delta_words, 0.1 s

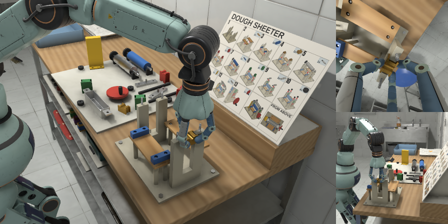R 69 489 605, 0 100 4, 51 4 -86, 28, tips 0 -27 147, 16 10 145, -17 10 145. Base. Camera 660, 1 56 83, 100 -2 0

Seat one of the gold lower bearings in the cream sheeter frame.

R down 26 tipaway 0 close 15t500513495i500492498m502491498 B500500500
